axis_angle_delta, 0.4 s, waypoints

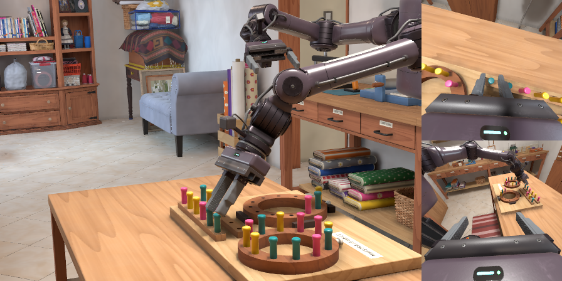R 458 -79 1149, -20 89 -40, 98 19 -5, 110. L 667 531 930, 56 29 -78, 46 -89 0, 28. Camera 732 1787 1303, -4 -98 -19, -100 5 -3

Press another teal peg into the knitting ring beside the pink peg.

right position: 0.0 0.0 0.0; rotation: -0.53 -0.31 0.79 0.1
left position: 0.0 0.0 -1.6
